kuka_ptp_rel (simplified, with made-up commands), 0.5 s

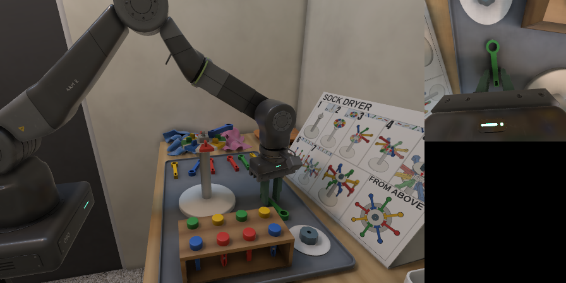R joints -1 60 64 0 57 79, 683 -49 28, 0 0 -100, -98 -21 0, 25. Torso joints 473. Base. Camera 461 -539 396, 13 92 -36, 99 -16 -4

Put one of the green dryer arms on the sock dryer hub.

PTP_REL {A1 -0.07, A2 0.64, A3 0.04, A4 -0.01, A5 -0.63, A6 0.08}
GRIP(0.0)
